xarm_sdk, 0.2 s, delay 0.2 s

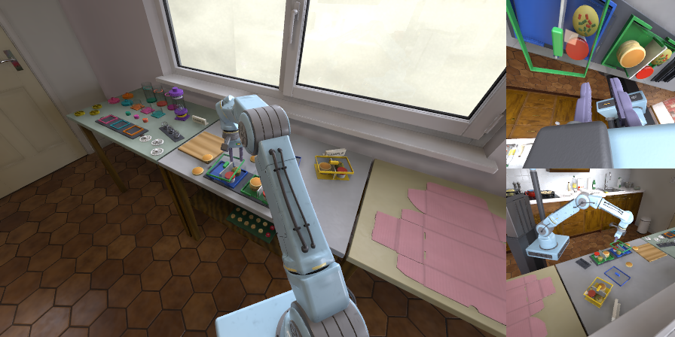R 655 37 939, -23 5 -97, -24 -97 1, 27. Base. Head -18 42. Camera 19 158 1462, 71 -23 -67, -31 -95 0
arm.set_servo_cartesian([655.4, 37.2, 939.5, 179.5, 13.8, -14.1])
arm.set_gripper_position(314)
base.move(0.0, 0.0, 0.0)
head.move(-18.0, 42.0)

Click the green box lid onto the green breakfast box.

arm.set_servo_cartesian([702.9, 65.2, 928.9, 179.8, 2.1, -38.2])
base.move(-0.1, 0.0, 0.0)
